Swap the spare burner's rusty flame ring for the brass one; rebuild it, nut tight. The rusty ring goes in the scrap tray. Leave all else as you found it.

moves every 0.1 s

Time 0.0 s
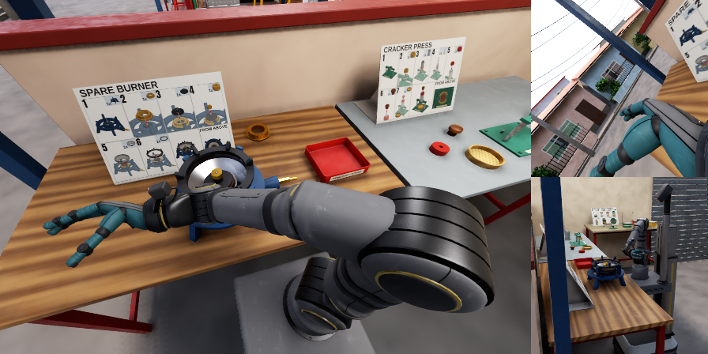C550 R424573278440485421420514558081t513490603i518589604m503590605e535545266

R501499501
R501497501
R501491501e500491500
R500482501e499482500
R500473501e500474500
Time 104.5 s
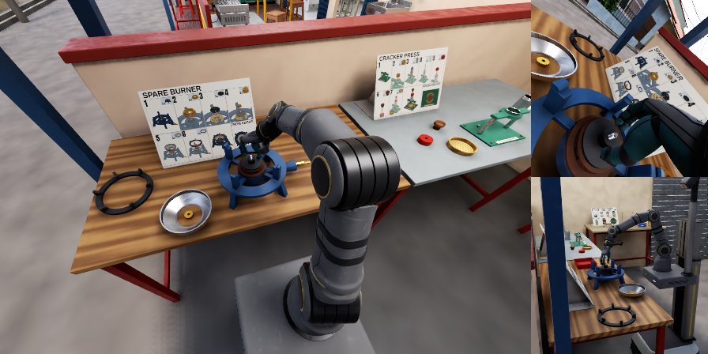C550 R488624375500600500417500556040t513513604i518565605m503566606e528549291

R500514500
R500508500
hold
hold
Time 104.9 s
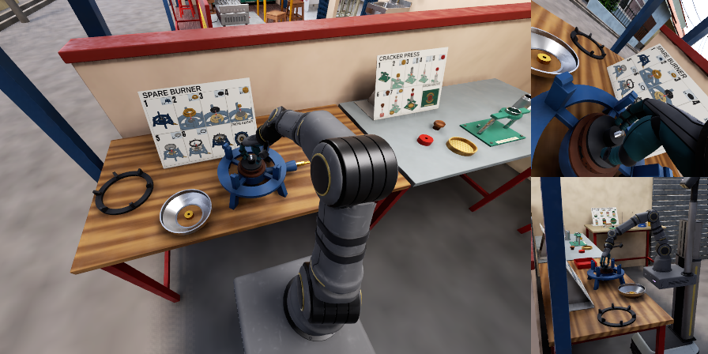C550 R488627375500600500417500556040t513513604i518565605m503566606e528550293

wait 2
Rt500505500i500495500m500494500
hold
Rt500505500m500494500
Rt500504500i500496500m500494500
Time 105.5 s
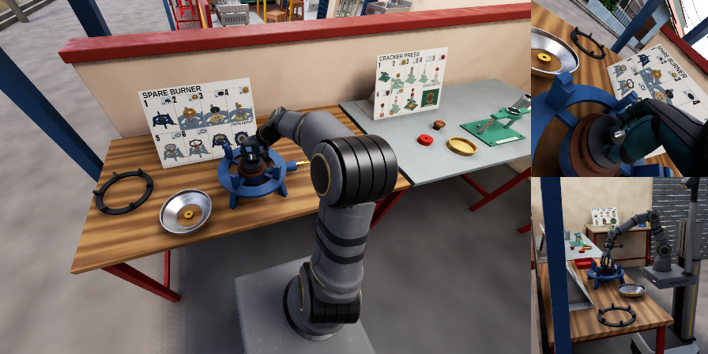C550 R488627375500600500417500556031t513517604i518561605m503560606e528550293

Rt500504500i500496500m500494500
Rt500504500i500496500m500494500
Rt500504500i500496500m500494500
Rt500504500i500496500m500499499
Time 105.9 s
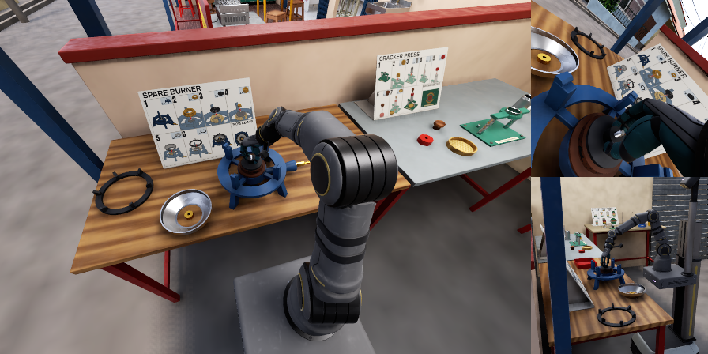C550 R488627375500600500417500556022t513521605i518557605m503554606e528550293

Rt500501500i500499500m501498499
Rt501509498i500495499m501495498
Rt501518494i500490496m501492497
Rt501517495
Rt501517495i499489497m500492497
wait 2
R501490500t502517495
R501480500
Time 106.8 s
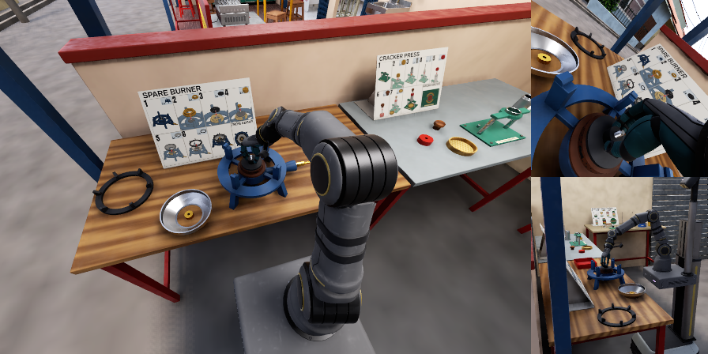C550 R488627375500600500417500556019t513523604i517555605m503553605e528550292

R500470500t502518494
R501465500t502520493i500487496m500491497
R506462499500499500500t502523492i500486495
R515464498t502523491i499485494m501490496
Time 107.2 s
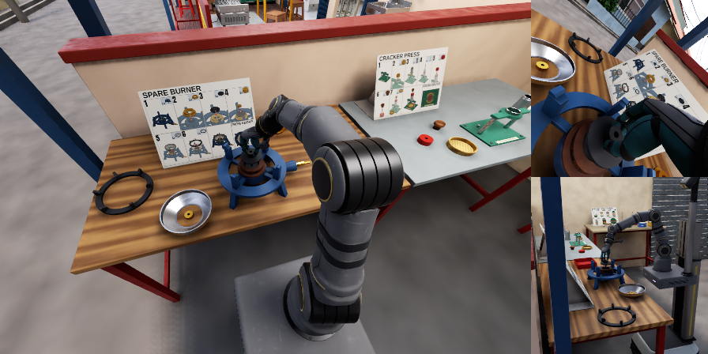C550 R488617375500600500417500555018t514524604i518555605m502553606e528548289

R531472495500498500500
R547482493500498500500
R561491491499497500500
R569496489499497500500
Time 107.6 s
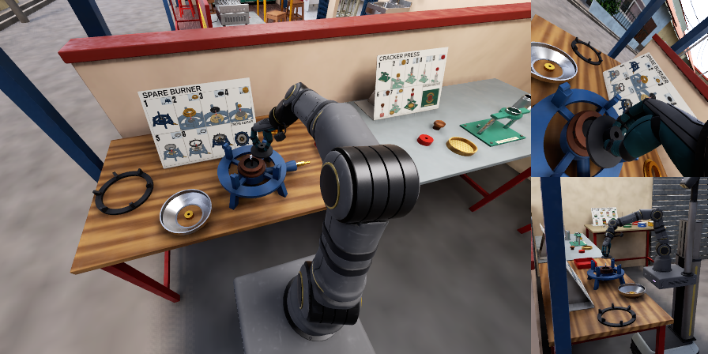C550 R500610373500600500416500554018t514524604i517555605m503553606e530547285

R573500488499497500500
R574504488500497500500
R572512488500497500500t500523492i500485495
R568522489500496500500
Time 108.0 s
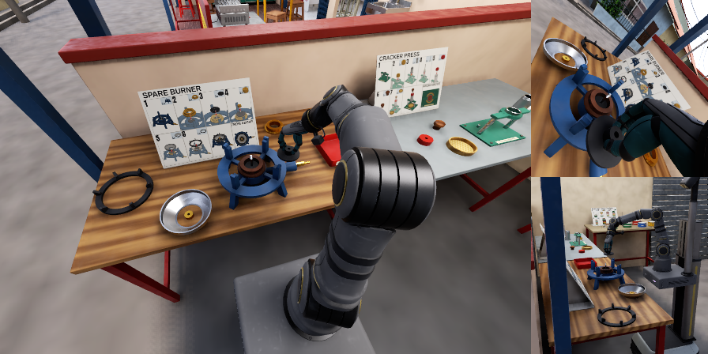C550 R522611369500600500414500551018t514524604i517555605m503553606e533547284

R559536490500496500500
R550548492500496500500
R536559494499497499500
R524565496499497499500
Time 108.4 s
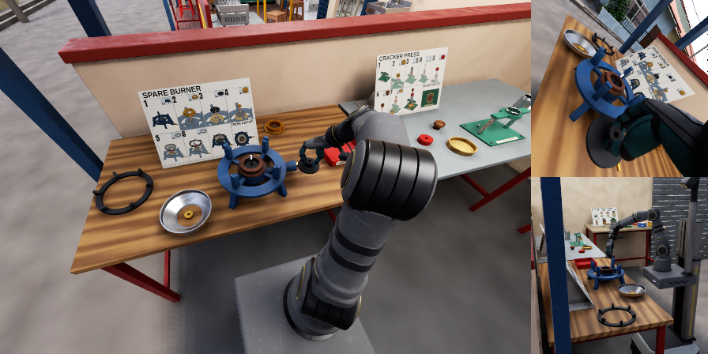C550 R539624366499600500412499547018t514524604i518555605m503553606e537549289

R513564498500497499500
R506559498
R502549499500498500500
R500540499
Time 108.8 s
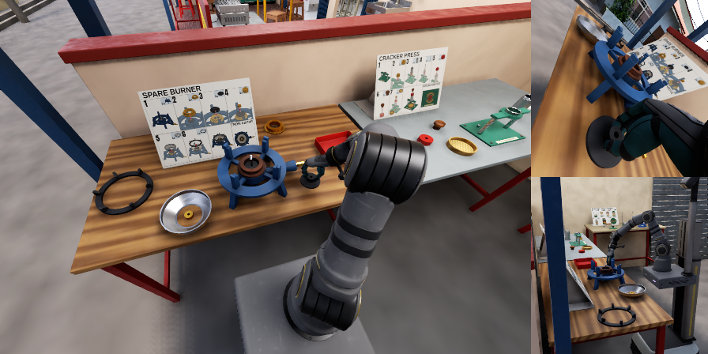C550 R542644366500600500411500545018t514524604i518555605m503553606e542553297

R500530500
R500523500
R500514500
Rt499523491
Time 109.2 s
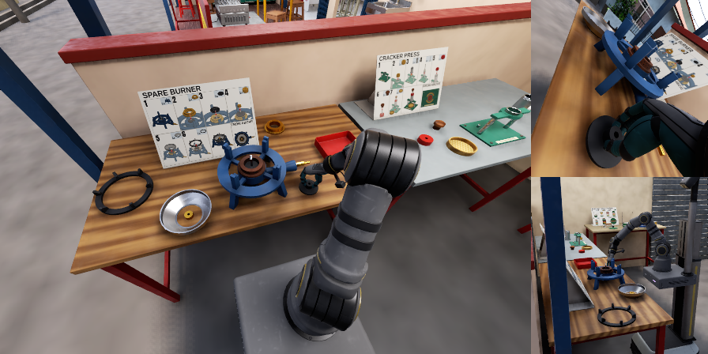C550 R542652366500600500410500544018t514524604i518555605m503553606e544556301

hold
hold
R500500500
hold
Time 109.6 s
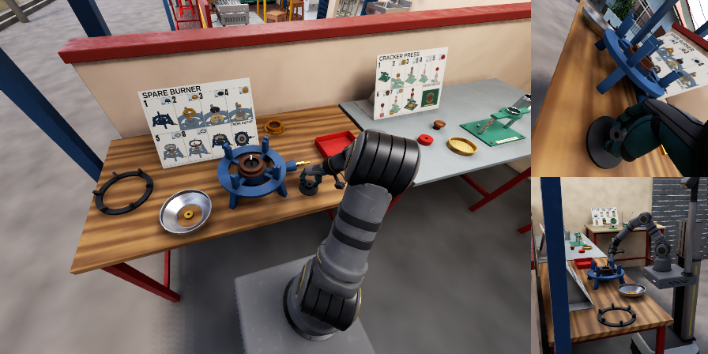C550 R542653366500600500410500544018t512523604i518554605m503553606e544556302

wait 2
R500500500t501512497i499493498m500495498
Rt501500500i500499500m500499500
Rt500499500i500501500m500501500
Rt500499500i500502500m500502500
Rt500499500i500502500m500502500
Rt500498500i500503500m500503500
Rt500492499i500508500m500510499
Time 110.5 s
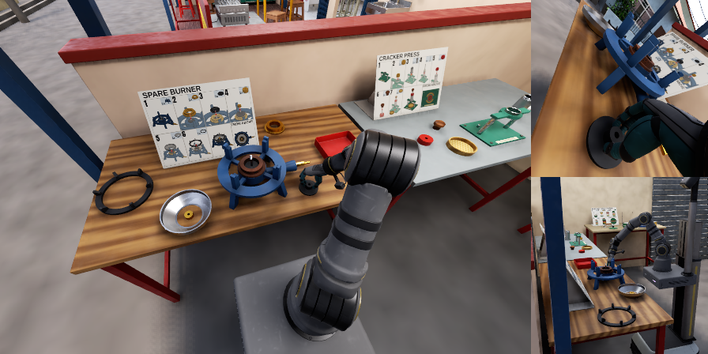C550 R542653366500600500410500544025t513520605i518558605m503557606e544556302

Rt500488500i500514500m500514499
Rt500484500i500517500m500517499
Rt500483500i500519500m500517500
Rt500482500i500518499m500518500
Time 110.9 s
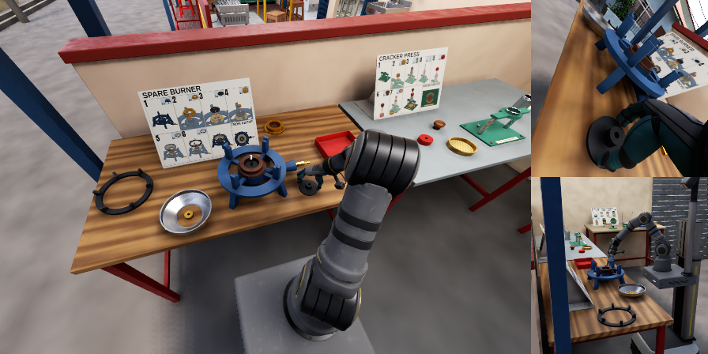C550 R542653366500600500410500544064t512502605i518579606m503577605e544556302

Rt500485499i500513499m500516500
hold
Rt500496499
hold
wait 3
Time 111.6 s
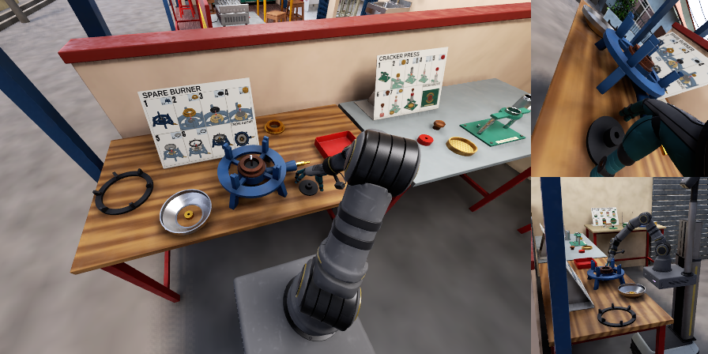C550 R542653366500600500410500544081t512490603i518589604m503590605e544556302

R500494500
R500483500
R500472500499502501500
R500464501498506503500
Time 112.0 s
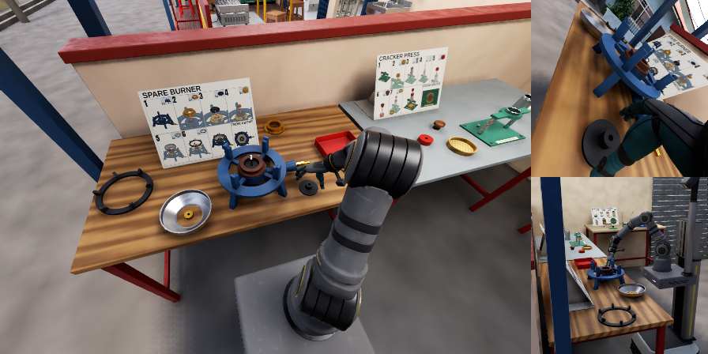C550 R542648366499600499411500545081t512490603i518589604m503590605e543555300

R500461501496511506500
R500458502494516509500
R499458502492520511500
R497459502492521512500
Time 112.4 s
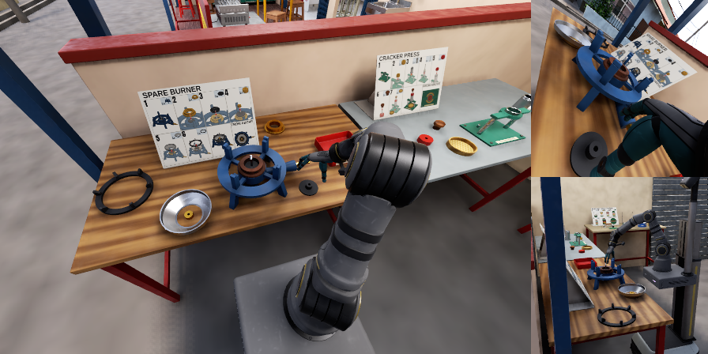C550 R542635366490599494420495560081t512490603i518589604m503590605e541551295

R493462502491522512500
R490465503491522512500
R487468503491522512500
R484471504492522512500
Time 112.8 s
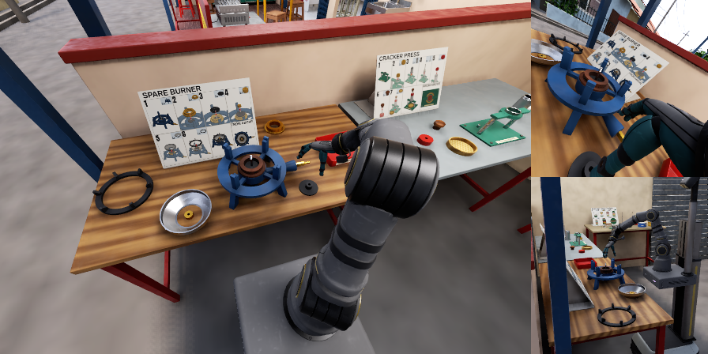C550 R538624366475596489437493577081t512490603i518589604m503590605e539549290

R480474504492522512500
R477477505492522512500
R474481505492523512500
R472484505491523512500
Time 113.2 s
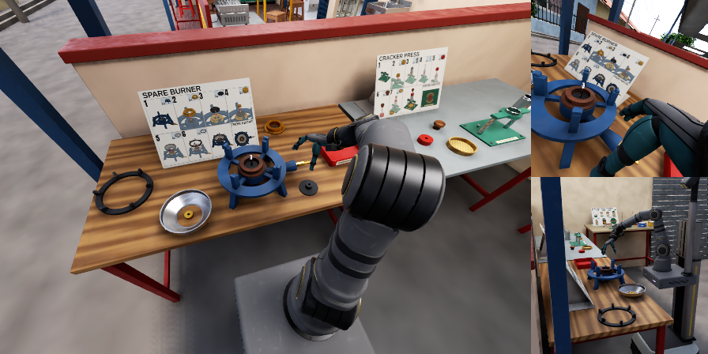C550 R531617368461591489458493591081t512490603i518589604m503590605e536547284

R468487506491522512500
R465490506492522512500
R463494506493518510500
R462496506496512506500
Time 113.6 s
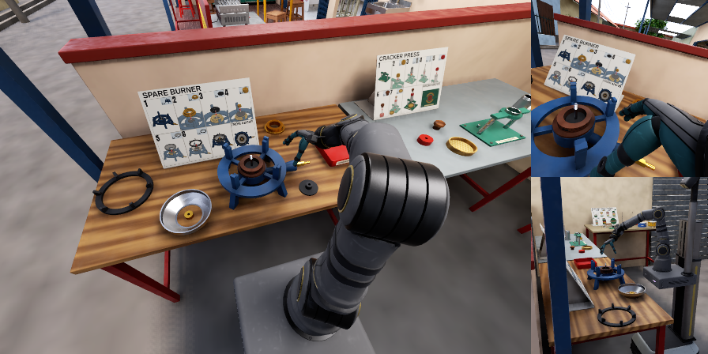C550 R520614370448585491480498598081t512490603i518589604m503590605e533546279

R461498507500502501500
R462499507503492495500
R463499507506485490500
R464499506508481488500
